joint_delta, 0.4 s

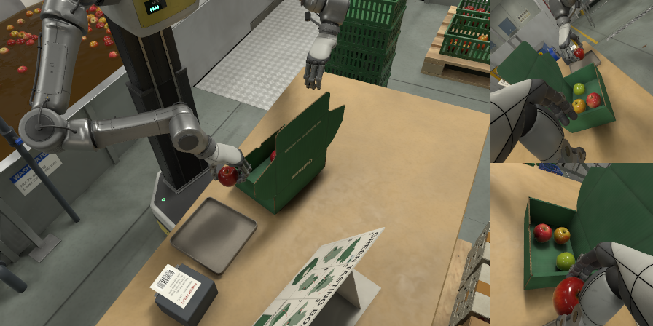R joints 31 52 -57 115 51 -56 9, 533 -176 946, -11 -8 -99, 58 81 -12, 52, tips 13 15 134, 25 82 135, 6 85 135, -11 79 131. L joints 12 50 -18 123 74 -71 -29, 504 251 1027, 2 -7 -100, -34 94 -7, 43, tips 14 -21 134, 25 -81 136, 6 -80 135, -12 -81 131. Torso joints 916. Base. Camera 1143 -580 1812, -52 41 -75, 69 72 -10

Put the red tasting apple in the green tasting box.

R530432464515469465505485t500515499i499494499m501493499r500498500 L501500500497502500498501t500500500i500500500m500500500r500500500 B500500500
